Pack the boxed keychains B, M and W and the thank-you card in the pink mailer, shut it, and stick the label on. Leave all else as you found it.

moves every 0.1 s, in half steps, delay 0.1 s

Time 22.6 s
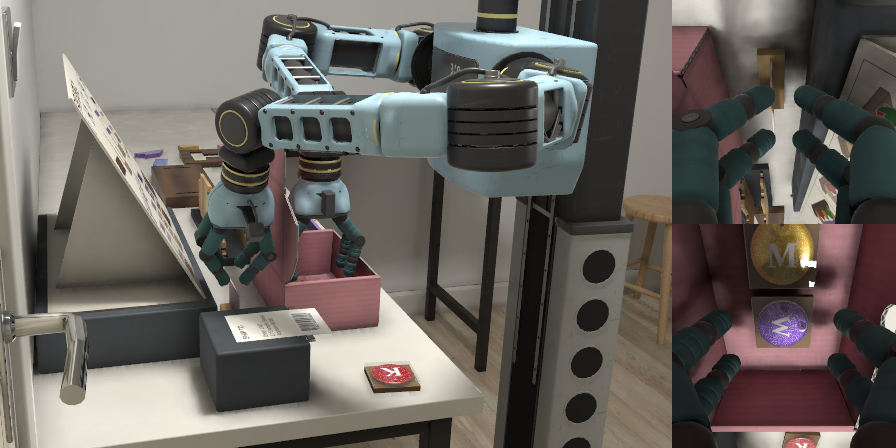C518 R496606550500600500595500531069t519457631i519542631m481542631r481457631e480537626 L468603525486595527405495470012t519514631i519486631m481486631r481515631e540541471

R493452639502464500500
R484468649502460500500e488478645
R476478653502458500500 Le498490502
R468482654502458498500
R460486652502458498500
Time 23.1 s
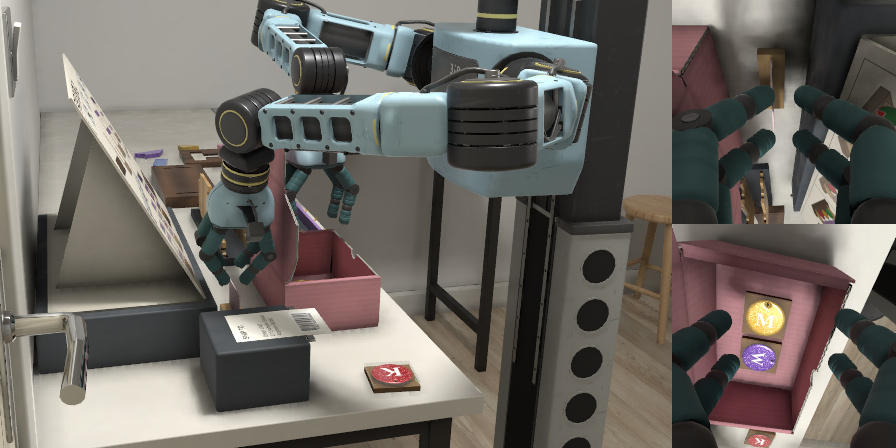C518 R493597576499600499585501553069t519457631i519542631m481543631r481457631e478533654 L468603525486595527405495470012t519514631i519486631m481486631r481515631e540541471

R448486649502456498500
R431488638504456500500
R412490625504454500500
R393492608504456500500
R379492592502458500500
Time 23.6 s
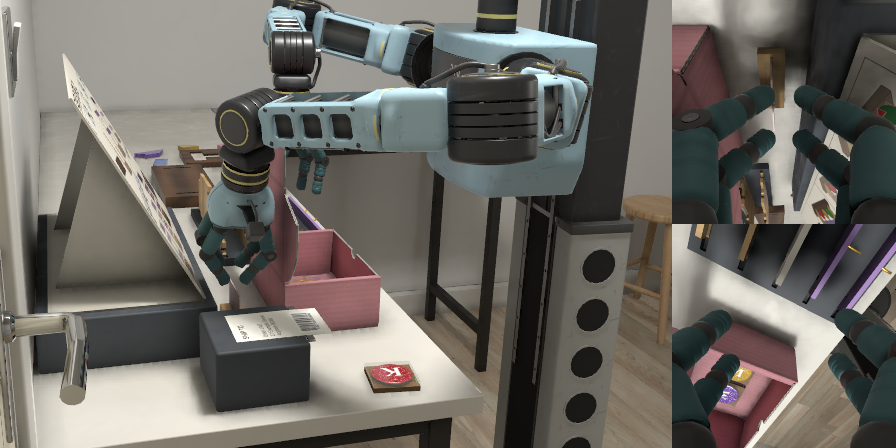C518 R478595604500600499564501577069t519457631i519542631m481543631r481457631e485536680 L468603526486595527405495470012t519514631i519486631m481486631r481515631e540540471

R368494581502470500500e522508539
R362496571
R357498568502490502500
R357500566
R357506564
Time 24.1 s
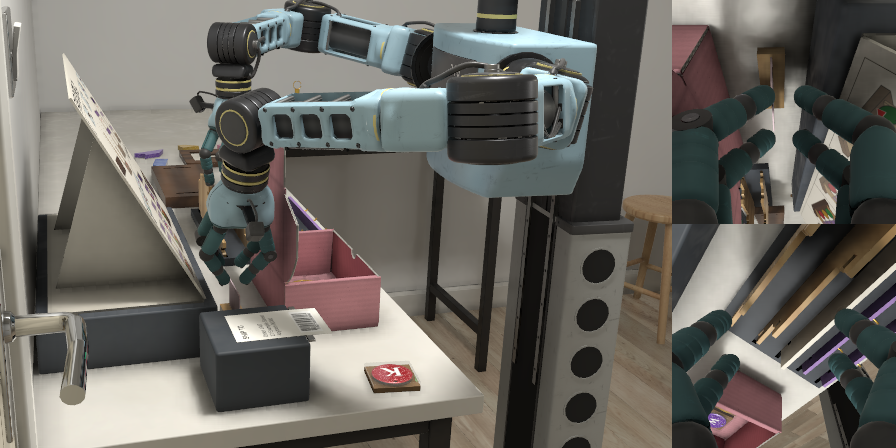C518 R454594616501600500553500585069t519457631i519542631m481543631r481457631e487538685 L468603526486595526405495470012t519514631i519486631m481486631r481515631e540540471

R359516565
R365534565
R375550567
R393558562
R413560555
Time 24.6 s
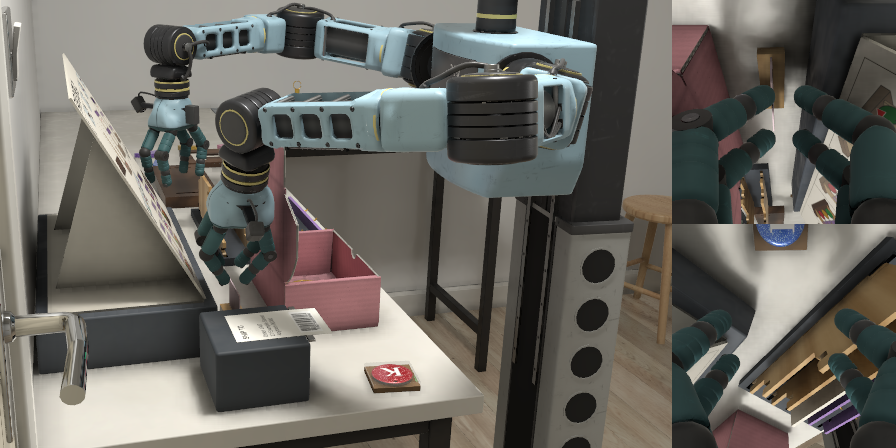C518 R427599627501600500552500585069t519457631i519542631m481543631r481457631e483541679 L468603526486595526405495470012t519514631i519486631m481486631r481515631e540540471

R428558548
R440552541
R460536530
hold
R492508508
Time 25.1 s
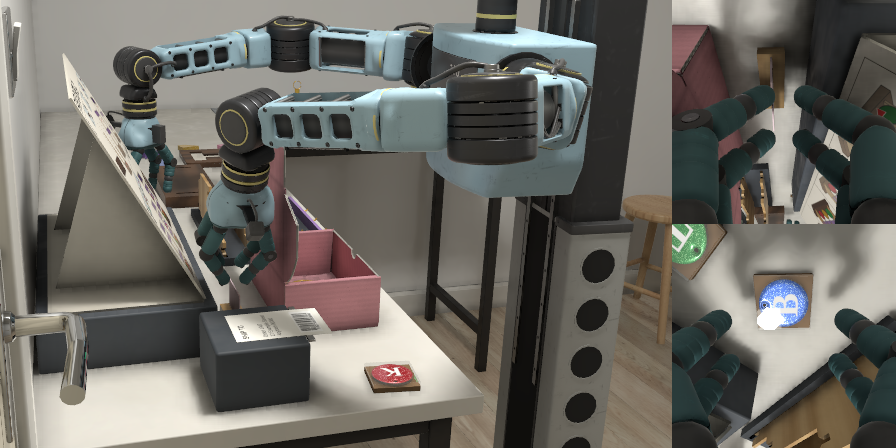C518 R415608635501600500552500585069t519457631i519542631m481543631r481457631e481546673 L468603526486595526405495470012t519514631i519486631m481486631r481515631e540540471

hold
hold
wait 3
R502498498
hold
hold
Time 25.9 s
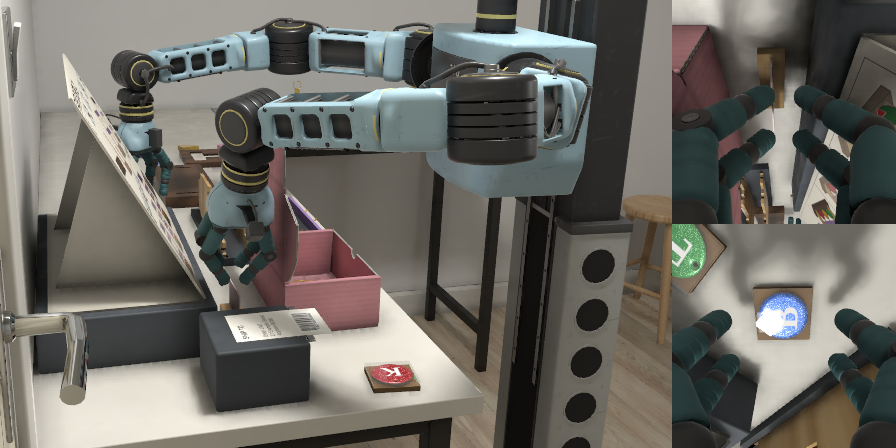C518 R414609636500600500552500585069t519457631i519542631m481543631r481457631e481546673 L468603526486595526405495470012t519514631i519486631m481486631r481515631e540540471

hold
hold
L505512524500502500500
R504504500 L508524546
R504534500 L508540546
R504566500 L506546532
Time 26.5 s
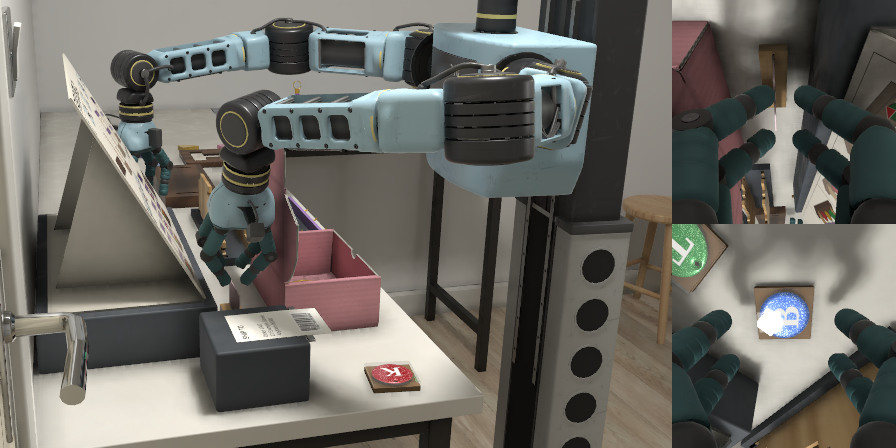C518 R414609636500600500552500585069t519457631i519542631m481543631r481457631e481546673 L468605529487596526405495471012t519514631i519486631m481486631r481515631e538541473

R504580500498498500500 L503548514
R502574500 L502544504
R504552500 L502532500
R504528502500500500500
hold
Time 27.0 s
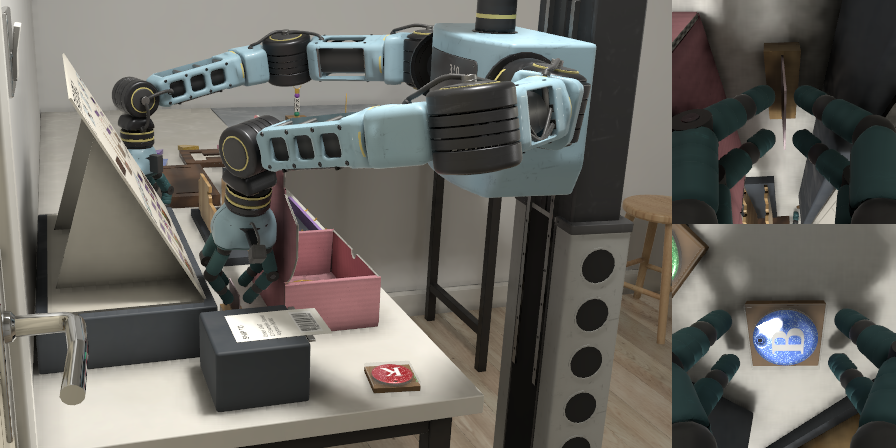C518 R414622635500600500552500586069t519457631i519542631m481543631r481457631e480552672 L468613532487595527404495471012t519514631i519486631m481486631r481515631e536544473

Rt500507500i500494500m500494500r500506500 Lt500495500i500504500m500504500r500496500
R502500500t500502500i500498500m500497500r500503500
Rt500506500i500492500m500492500r500508500 Lt500495500i500504500m500504500r500496500
Rt500509500i500486499m500486499r500514499 Lt500495500i500504500m500504500r500496500
Rt500510499i500484498m500485498r500515498 Lt500495500i500504500m500504500r500496500
